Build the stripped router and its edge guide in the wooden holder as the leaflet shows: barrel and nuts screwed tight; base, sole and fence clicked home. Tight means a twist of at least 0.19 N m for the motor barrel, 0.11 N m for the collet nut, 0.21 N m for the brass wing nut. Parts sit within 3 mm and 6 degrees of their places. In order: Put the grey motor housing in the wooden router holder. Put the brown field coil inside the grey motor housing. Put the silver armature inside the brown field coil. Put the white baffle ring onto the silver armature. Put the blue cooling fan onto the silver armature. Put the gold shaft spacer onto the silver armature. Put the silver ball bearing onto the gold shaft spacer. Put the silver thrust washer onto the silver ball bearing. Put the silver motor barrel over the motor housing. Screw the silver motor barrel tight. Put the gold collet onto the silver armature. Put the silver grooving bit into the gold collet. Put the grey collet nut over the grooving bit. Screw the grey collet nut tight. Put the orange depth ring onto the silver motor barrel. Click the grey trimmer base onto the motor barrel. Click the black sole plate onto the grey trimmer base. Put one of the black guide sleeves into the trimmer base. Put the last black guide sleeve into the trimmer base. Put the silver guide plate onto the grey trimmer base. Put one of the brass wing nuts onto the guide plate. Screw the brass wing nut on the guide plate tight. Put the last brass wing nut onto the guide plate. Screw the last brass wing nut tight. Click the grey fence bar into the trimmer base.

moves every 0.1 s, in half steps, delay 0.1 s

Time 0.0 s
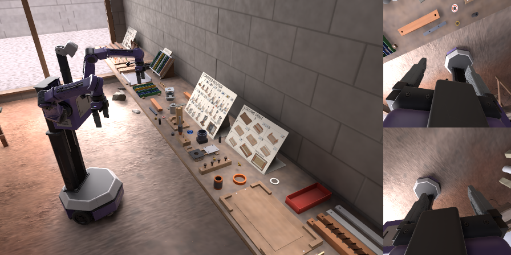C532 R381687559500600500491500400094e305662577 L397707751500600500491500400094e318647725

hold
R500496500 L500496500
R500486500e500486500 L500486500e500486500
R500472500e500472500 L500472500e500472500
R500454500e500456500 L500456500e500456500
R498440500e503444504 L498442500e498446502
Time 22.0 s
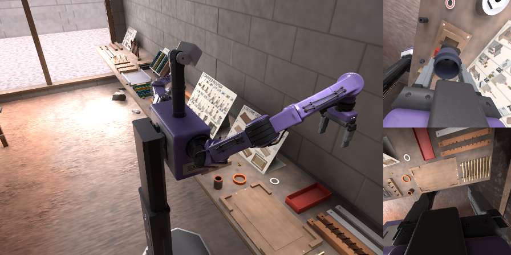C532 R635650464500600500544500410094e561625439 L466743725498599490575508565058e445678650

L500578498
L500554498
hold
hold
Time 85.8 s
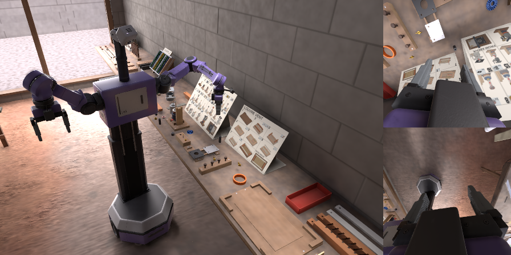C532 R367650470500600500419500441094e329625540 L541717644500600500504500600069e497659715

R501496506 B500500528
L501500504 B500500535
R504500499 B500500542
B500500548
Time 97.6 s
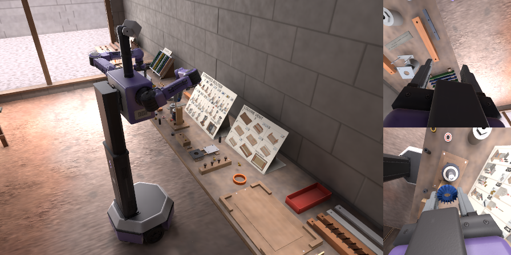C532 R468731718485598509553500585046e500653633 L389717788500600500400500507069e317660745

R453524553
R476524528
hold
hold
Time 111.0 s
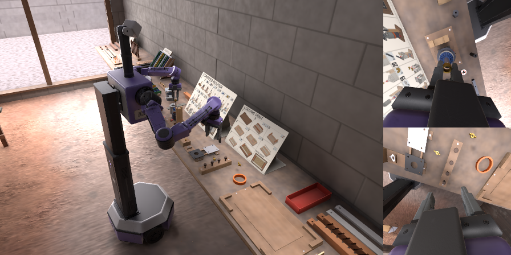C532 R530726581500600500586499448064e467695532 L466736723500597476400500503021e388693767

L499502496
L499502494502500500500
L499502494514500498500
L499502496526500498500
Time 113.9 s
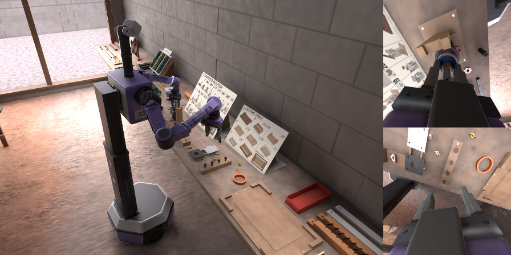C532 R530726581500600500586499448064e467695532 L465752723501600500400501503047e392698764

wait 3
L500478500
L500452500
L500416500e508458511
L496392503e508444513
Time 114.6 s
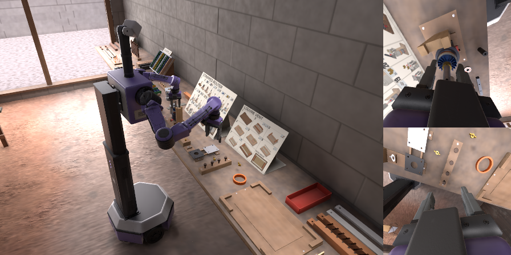C532 R530726581500600500586499448064e467695532 L465749723501600500400501504048e392696765

L486380512e496434517
L469390525e476436519
L447442540e441462522
L429504554e412498518
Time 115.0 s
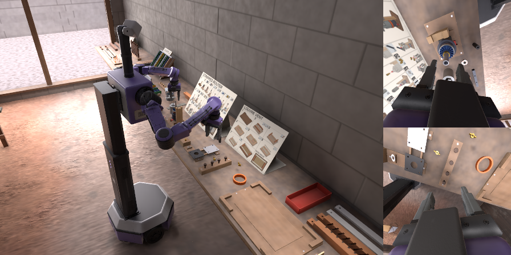C532 R531726581500600500586499448064e467695532 L465734724501600500400501503048e392687767

L418558562e393520513
L418586564e388530506
L420598564e389524499
L422604559e396520492
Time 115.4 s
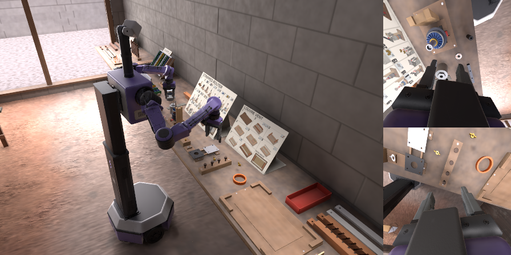C532 R530726581500600500586499448064e467695532 L453736733501600500400501503048e377688770

L429610554e408518489
L436616547
L453622537
L467622527
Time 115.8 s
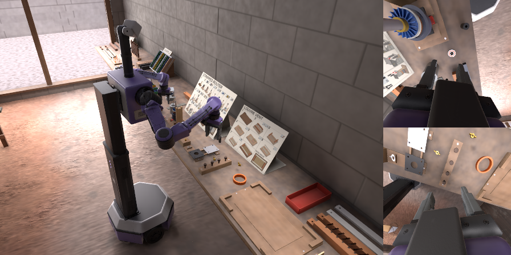C532 R530726581500600500586499448064e467695532 L441753742501600499400501503048e362691769

L482606515
L491584507
L496552501
hold
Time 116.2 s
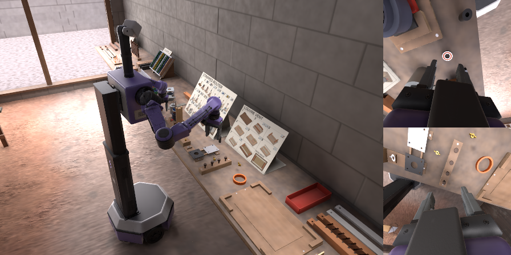C532 R530726581500600500586499448064e467695532 L437771745500600499400500503048e359695767

hold
hold
hold
L502512500e501514496
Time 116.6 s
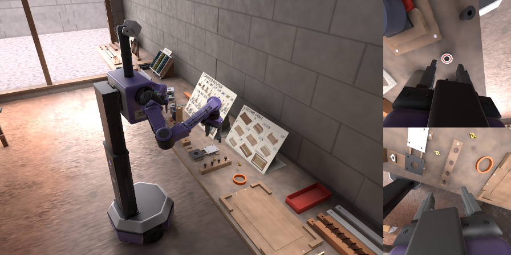C532 R530726581500600500586499448064e467695532 L437774745501600500400501503048e359696767

L502526498
L502544498
L500556498
L500554500
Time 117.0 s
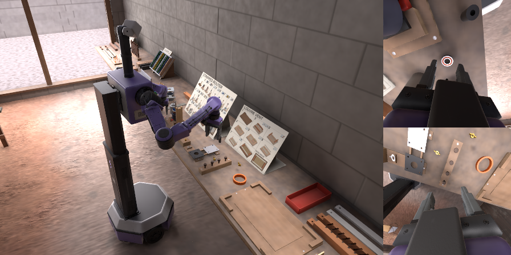C532 R530726581500600500586499448064e467695532 L437777745501600500400501503048e359698766

L500546500
L500528500
hold
hold
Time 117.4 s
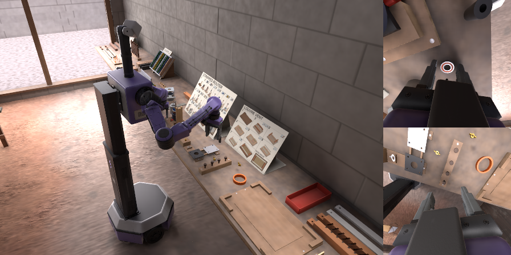C532 R530726581500600500586499448064e467695532 L438785745501600500400501503048e361701766

L498502500
hold
hold
L500500500500500502460
L500500500500500502460
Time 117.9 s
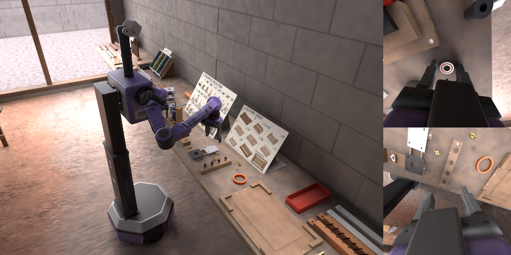C532 R530726581500600500586499448064e467695532 L437786745501600500400501503048e361701766

L500500500500500500460
L500500500500500500490
L500500500500500500490
L500500500500500500490
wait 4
L500478500
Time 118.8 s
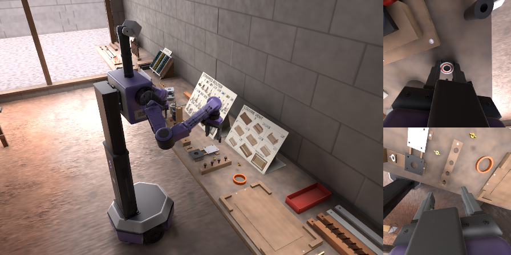C532 R530726581500600500586499448064e467695532 L437786745500600500400500503031e361701766

L500456500
L502428498e489476506
L505408495e489472508
L511396490498500500500e495470509
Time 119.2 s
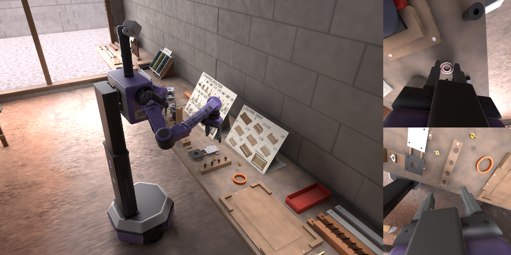C532 R530726581500600500586499448064e467695532 L437779745500600500400500503031e360699766

L518388483494500501500e506468511
L529386474492500501500e520474511
L539384464490502501500e536478511
L554386452486502502500e558486510
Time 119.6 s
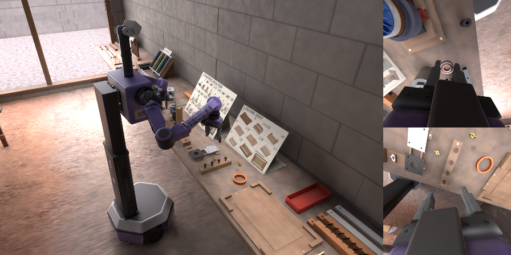C532 R530726581500600500586499448064e467695532 L440764743501600498400501503031e360694768

L563386443484502502500
L570388436482500501500
L573390433482500501500
L573390431482500501500e591474501
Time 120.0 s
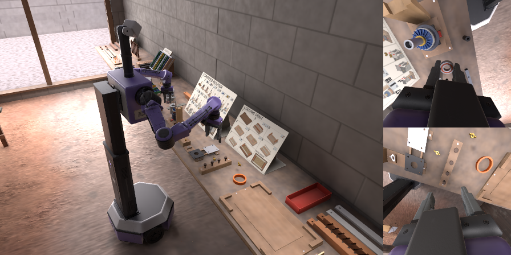C532 R530726581500600499586499448064e467695532 L450743733500599489400500504031e370691769

L573398431482500501500e594476495
L568430436482500501500e583486490
L559470445484500500500e569502486
L541510462e544520486
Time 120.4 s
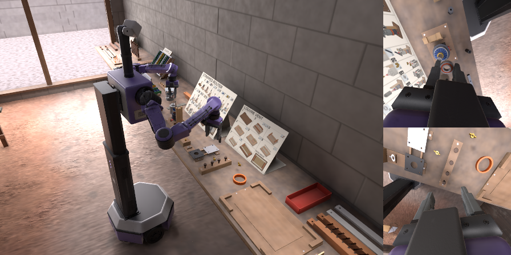C532 R530726581500600500586499448064e467695532 L461729723499598480400500504031e385688769

L523534479e521526489
L509534493
hold
hold
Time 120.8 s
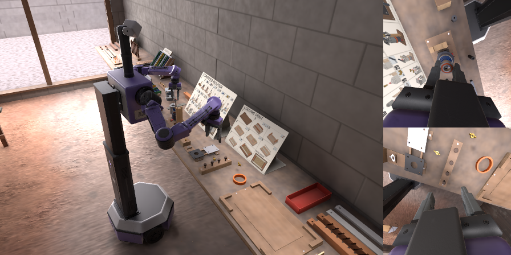C532 R530726581500600500586499448064e467695532 L465733719499597476400500504031e390691767

hold
hold
hold
L500504512
L499508522
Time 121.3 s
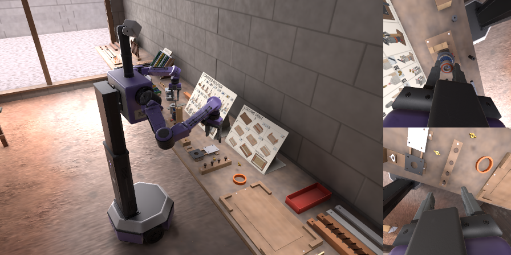C532 R530726581500600500586499448064e467695532 L465734719499597476400500504031e390691767

L500510526
L499512524
L500512516
L499510508
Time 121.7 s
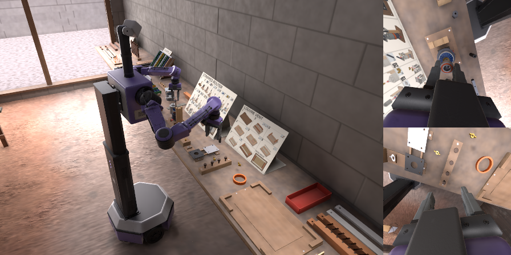C532 R530726581500600500586499448064e467695532 L465735723499597476400500504031e389691767

L500508502
hold
L499504496
L499502496502500500500
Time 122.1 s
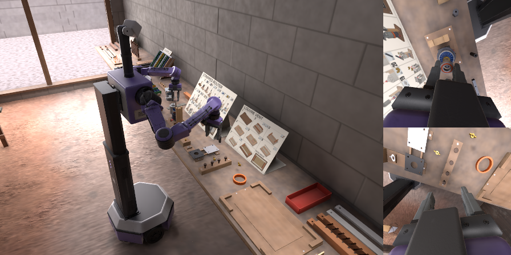C532 R530726581500600500586499448064e467695532 L466736724499597476400500504031e388692767

L499502496514500500500
L499502496526500498500
L500502498536500499500
L500502498540500498500e530486496
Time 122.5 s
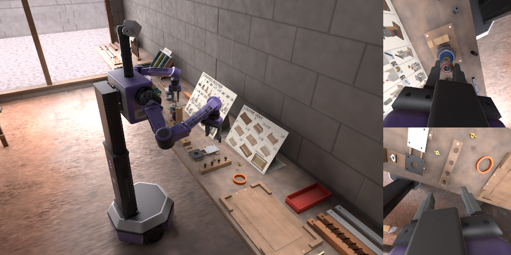C532 R530726581500600500586499448064e467695532 L465737723500599484400500504031e389691767

L500504500530500500500
L500504500
hold
hold
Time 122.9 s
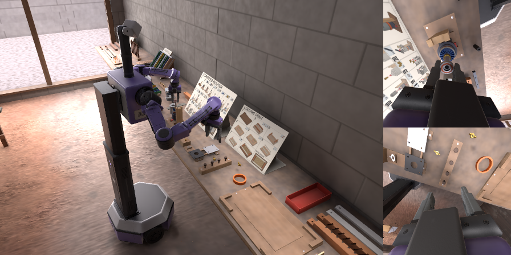C532 R531726581500600500586499448064e467695532 L465738723500600499400500504031e393690766

hold
L500500500
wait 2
L500518502
L500536502
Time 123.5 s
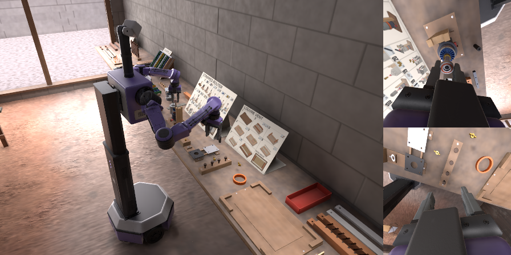C532 R530726581500600500586499448064e467695532 L465738723500600500400500504031e394690766

L498554502
L498558500e491536493
L498550500
L500536500
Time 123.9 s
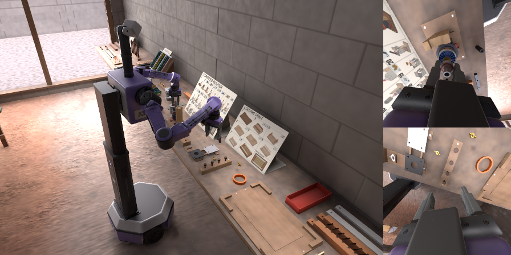C532 R530726581500600500586499448064e467695532 L465746723500600500400500504031e393693766

L500520500
hold
hold
hold
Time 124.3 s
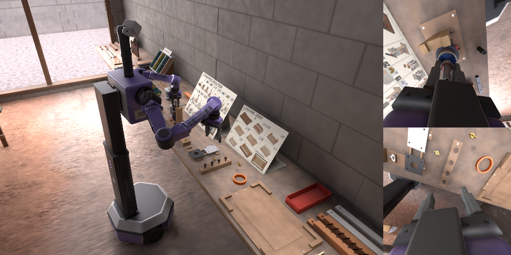C532 R530726581500600500586499448064e467695532 L465749723500600500400500504031e393696765

L500502500500500500517
hold
hold
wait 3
R497506508498482500477 L500478500
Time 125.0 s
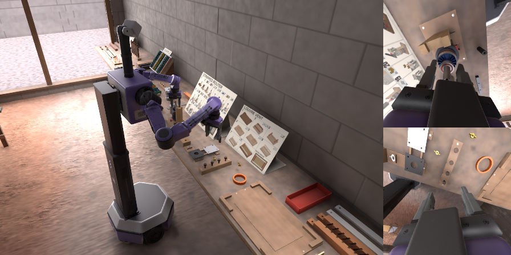C532 R530726581500600500586499448064e467695532 L465749723500600500400500504048e392696765

R493512519496464499500 L498452502
R488522532494442499500 L494418515500496500500e492456515
R484528543492428499500 L484400532500490500500e480446519
R482532547490418499500 L468408563500478500500e449446525
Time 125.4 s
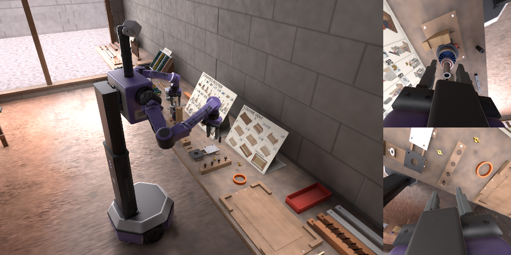C532 R530728583501600498592498462041e467694532 L465744724500600500400500503048e393692766

R481532551490412499500 L453430594500468500500e425454525
R481532551488410500500 L437458616500462500500e400466522
R481532553488408502500 L429476625500458500500e389476516
R479534551488408502500 L419488627500456500500
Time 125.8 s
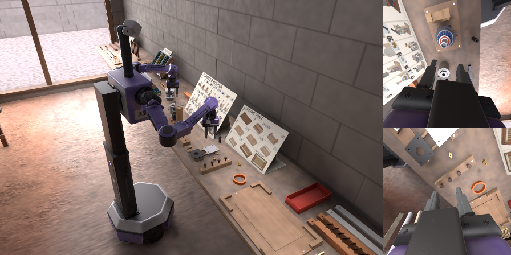C532 R527733591503600493600497507041e471691533 L459731736501600500401501489048e383685770

R479534549486410504500 L412492621500454502500
R478534547487410506500 L403492617500454502500
R478534547485410506500 L396492609500454502500
R476534546485410508500 L389492604500454500500
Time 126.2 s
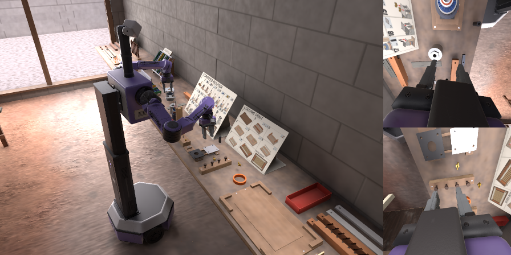C532 R524738599506599487584502554041e477685535 L446729755501600500406501465048e364681771

R474534546485410508500 L382494597500454500500
R474534544483412510500 L377494588500452500500
R474534542483412510500 L372492579500452500500
R474534542482412513500 L366492567500452502500
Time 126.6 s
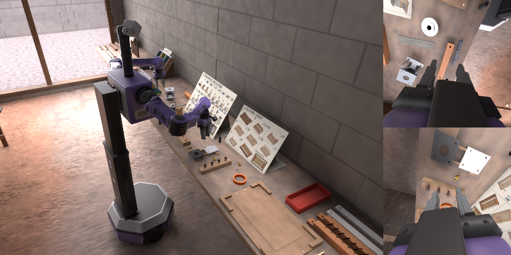C532 R520744606509598482548511587041e484679539 L429728771501600500418501443048e344676766

R472534542482412515500 L363492560500454502500e396468432
R469534541480412515500 L360494552498454502500e403464427
R469532541480412517500 L363494547500456500500
R469532539480412517500 L380494539500460500500
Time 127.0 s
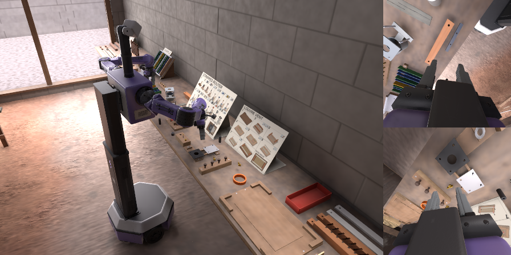C532 R516749613512596477501523597041e494671547 L408727782501600500435500424048e327671756

R469532537480414519500 L405494529500468500500
R469534535479414521500 L440496517500480502500
R469534535477414521500 L469498508
R469534535477414521500
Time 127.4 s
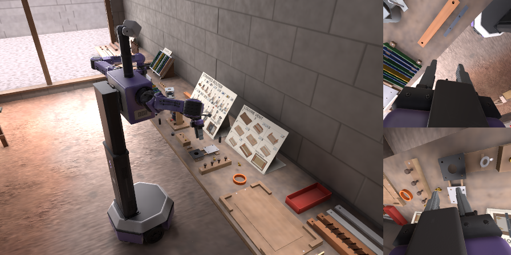C532 R511754618515595473459531586041e502665559 L392727787501600500450500413048e317667746

R466532533477416523500e535488592
R464532531475416526500e531492593
R464532531475416526500e527496593
R464532529475416526500
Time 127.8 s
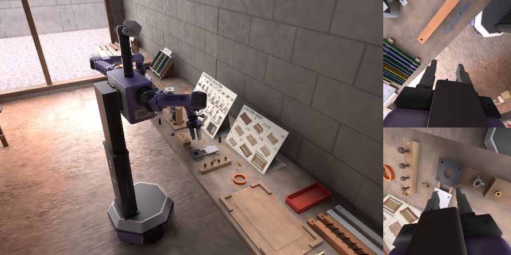C532 R506760624518593467418533548041e509661574 L390726787500600500452500412048e316667746

R464532529474418528500
R463532527474418530500
R464532529472420530500
R463534527472422530500
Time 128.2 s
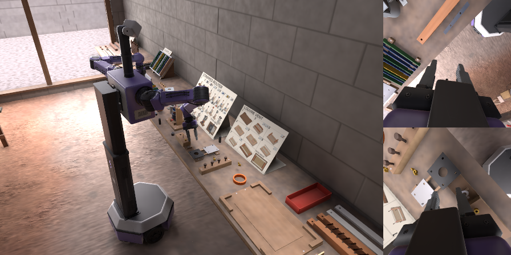C532 R500765629521590462403523501041e512661590 L390726787500600500452500412048e316666746

R467536525474426528500
R474540520479442523500
R482544513486462516500
R489534508493480509500
